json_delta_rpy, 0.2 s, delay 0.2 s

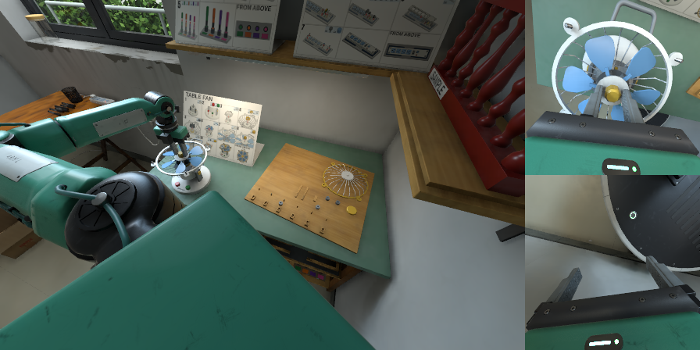R -81 -305 435, 0 1 -100, 64 77 1, 110. L 265 707 956, 0 -1 -100, 52 -86 1, 33. Base. Head 46 49. Camera 104 58 1472, 46 47 -75, 72 -70 0

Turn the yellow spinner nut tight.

{"left": {"position": {"x": 0.3, "y": 0.2, "z": 0.1}, "rotation": {"roll": -0.1, "pitch": -0.1, "yaw": 10.4}}}
